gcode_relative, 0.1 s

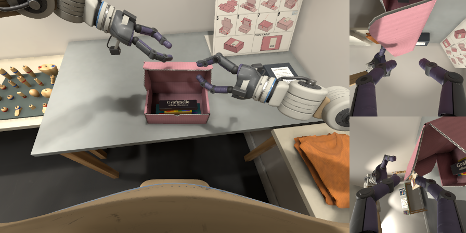R 412 -73 250, 55 82 -19, -20 -9 -98, 26, tips 0 -21 146, 0 21 146. L 465 21 276, -1 -85 -53, 100 5 -9, 40, tips 0 29 146, 0 -28 147. Base. Head 0 60. Camera 88 -1 564, 50 0 -87, 0 -100 0

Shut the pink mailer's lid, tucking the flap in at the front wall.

T1 G91 G1 X4.1 Y11.8 Z-1.7 A1.0 B5.6 C-1.9 S23.3
T1 M100 (thumb) 0.0 2.7 0.2
T1 M100 (index) 0.0 -2.1 0.0
T2 G91 G1 X-0.4 Y-0.4 Z0.2
